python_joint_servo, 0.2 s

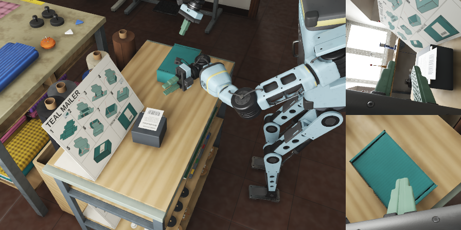R joints 104 33 -90 83 87 -58 2, 619 -118 1019, 34 37 -86, 74 -67 0, 0. L joints 72 20 -75 80 -25 -106 6, 627 256 988, 64 76 -10, -7 -8 -99, 29. Torso joints 480. Base. Camera 430 1181 1895, 12 -65 -75, -98 -18 0
right.servo_j([1.811, 0.580, -1.576, 1.444, 1.525, -1.013, 0.032])
right.gripper.move(0.000)
left.servo_j([1.252, 0.352, -1.311, 1.395, -0.429, -1.844, 0.100])
left.gripper.move(0.029)
torso.move(0.480)
base.move(0.000, 0.000, 0.000)

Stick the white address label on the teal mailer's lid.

right.servo_j([1.811, 0.582, -1.576, 1.447, 1.525, -1.012, 0.033])
left.servo_j([1.252, 0.353, -1.311, 1.396, -0.430, -1.845, 0.100])
